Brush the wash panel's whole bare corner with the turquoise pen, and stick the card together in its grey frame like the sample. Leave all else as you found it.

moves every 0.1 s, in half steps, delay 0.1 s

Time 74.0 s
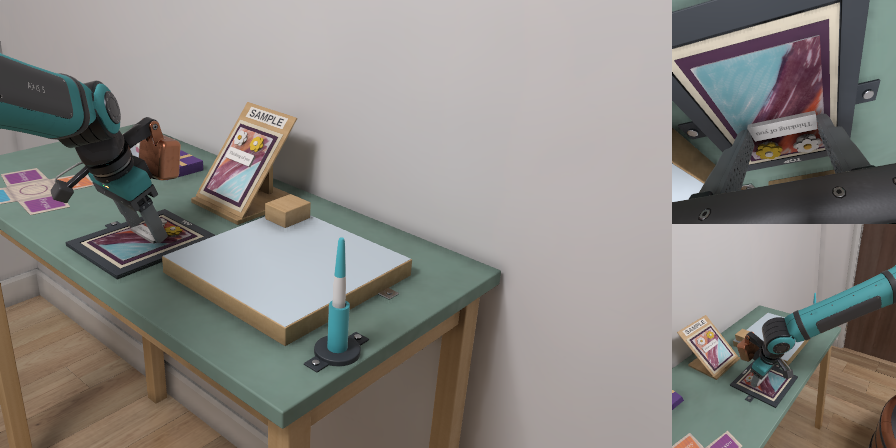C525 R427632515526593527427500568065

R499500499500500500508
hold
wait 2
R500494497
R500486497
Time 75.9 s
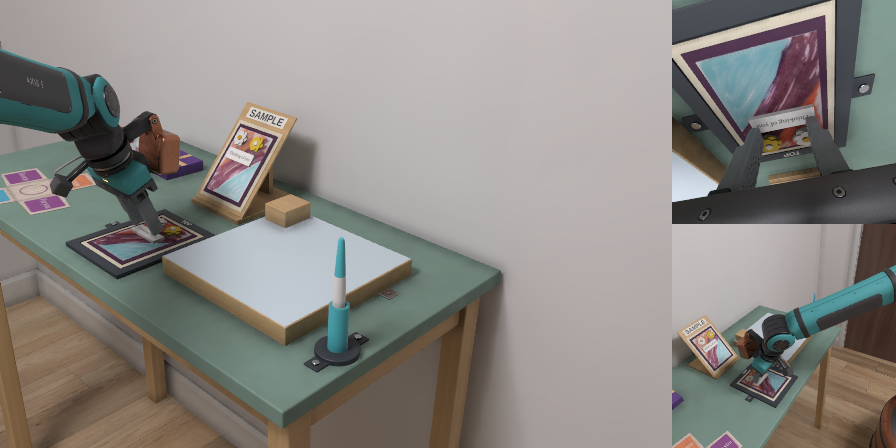C525 R427629515526593527427501568034

hold
R500498497500500500500
hold
R503500500
R506506503
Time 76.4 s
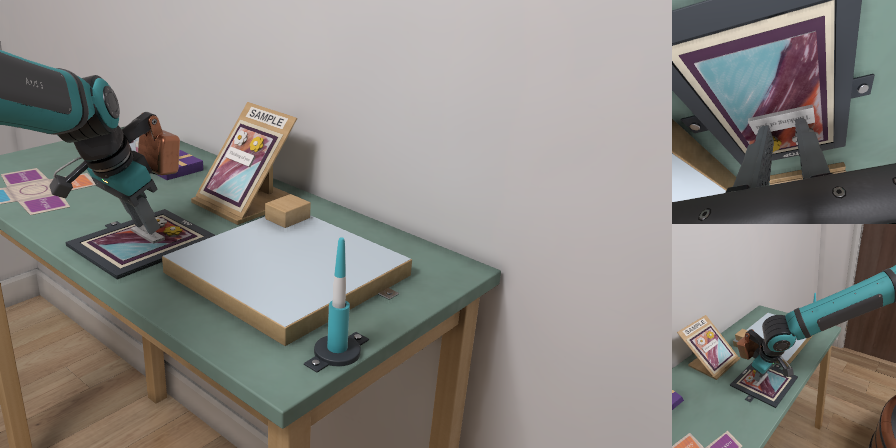C525 R427629515526592528427500568024

R504512504
R503512503
R501508499
hold
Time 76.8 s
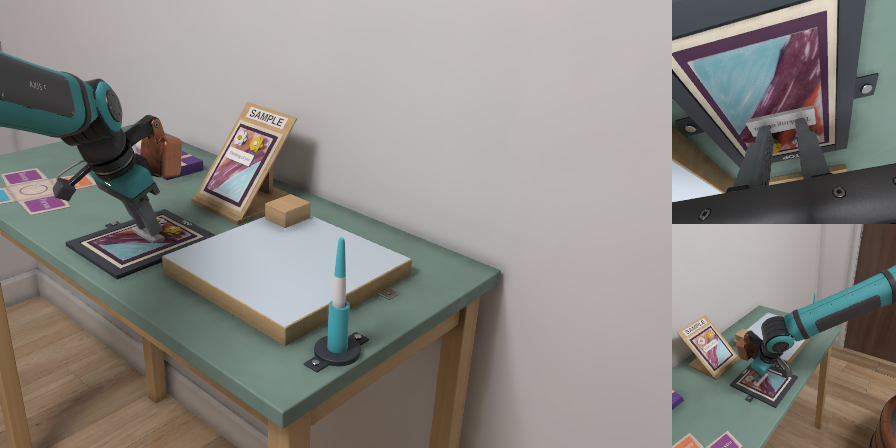C525 R428631515526592528427500568024

hold
R501502499
R501496499
R501488499
R500478497
R497468494
R495460491500500500540
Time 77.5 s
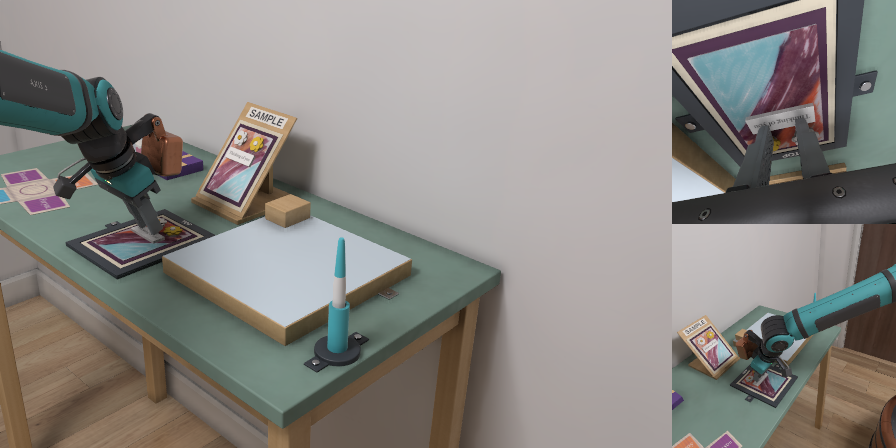C525 R428630516526592528427500568024

R486440485500500500540
R480416478500500500540
R474400472500500500533
R474400469
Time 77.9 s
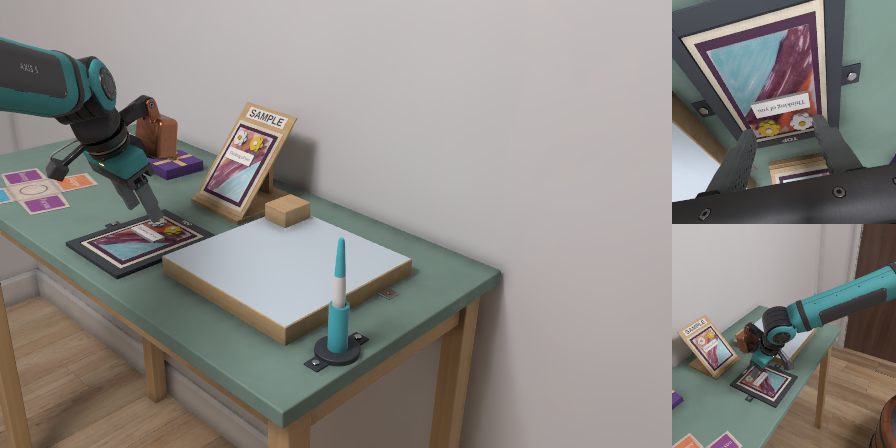C525 R426620514526592528427500568065

R480420475
R486444483
R493470490
hold
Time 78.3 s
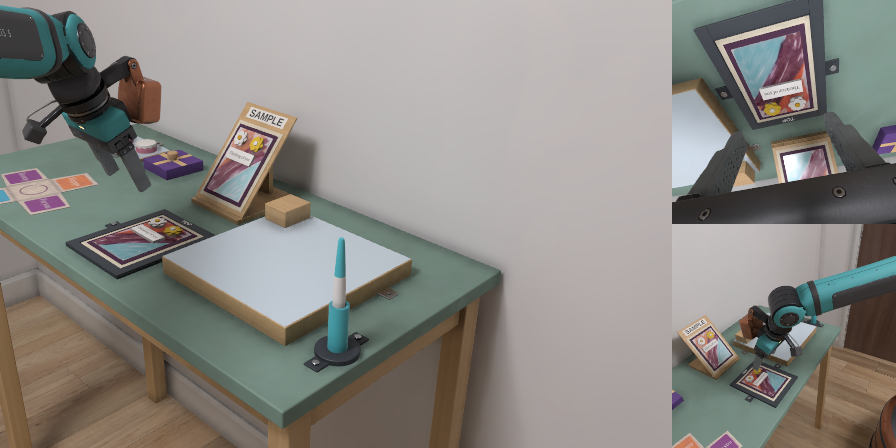C525 R422606509526593528427500568080

hold
hold
hold
hold
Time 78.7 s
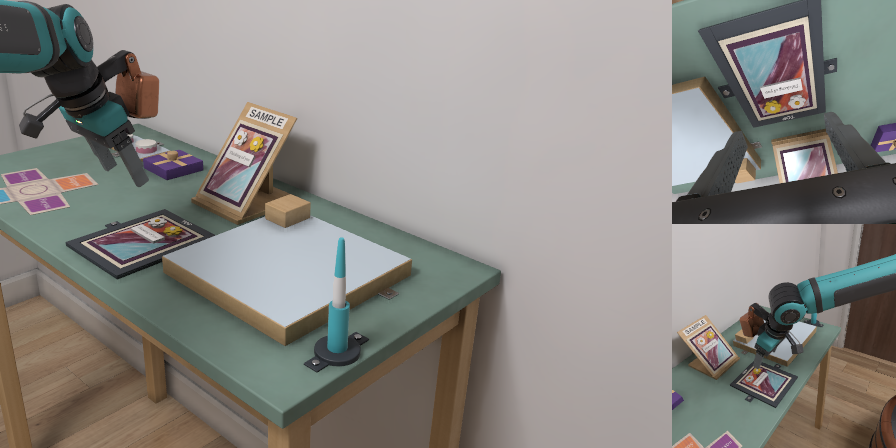C525 R422604509526593527427500568080

hold
hold
hold
hold
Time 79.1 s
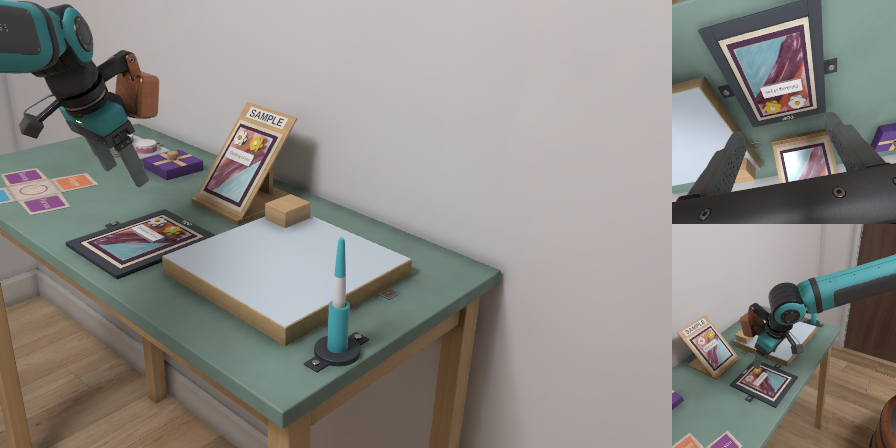C525 R422604509526593527427500568080

hold
hold
hold
hold
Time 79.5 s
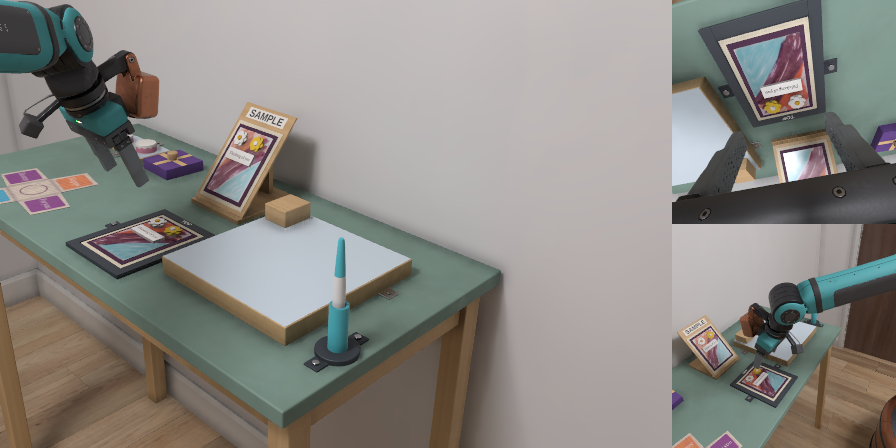C525 R422604509526593527427500568080

done
